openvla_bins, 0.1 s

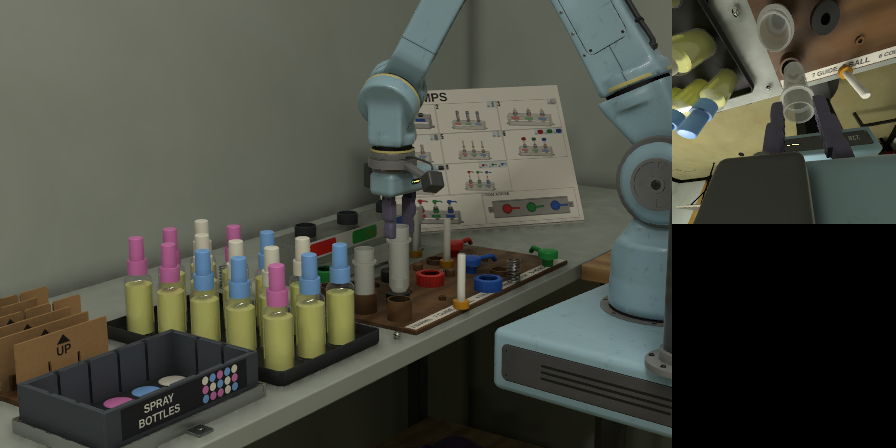R 82 7 1621, 1 97 23, 69 -18 70, 29. Base. Camera 1298, -2 -97 -22

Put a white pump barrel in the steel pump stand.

126 116 141 128 128 128 86 128 128 128
